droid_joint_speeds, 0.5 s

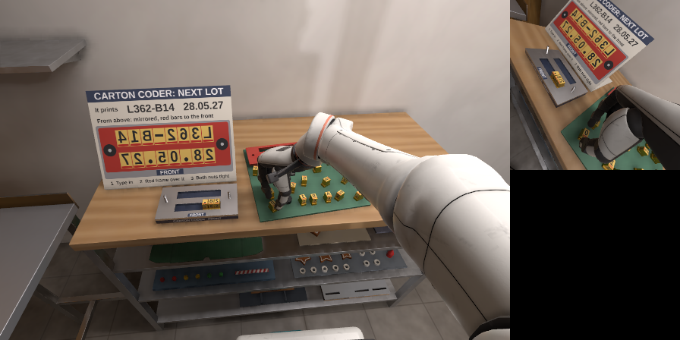R joints 2 -16 131 16 43 -57, 487 67 56, -4 -2 -100, 89 45 -5, 17, tips 29 33 177, 29 80 178, 9 62 105, -14 57 94, -31 56 87. Torso joints 381. Base. Camera 23 151 593, 73 -5 -68, -7 -100 0

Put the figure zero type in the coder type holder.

[-0.01, 0.05, 0.04, 0.08, -0.09, -0.04, 0.87, 0.000, 0.000, 0.000, 0.000, 0.000, 0.000, 0.000, 0.000, 0.000, 0.000, 0.000, 0.000, 0.000, 0.000, 0.000, 0.000, 0.000, 0.000, 0.000]
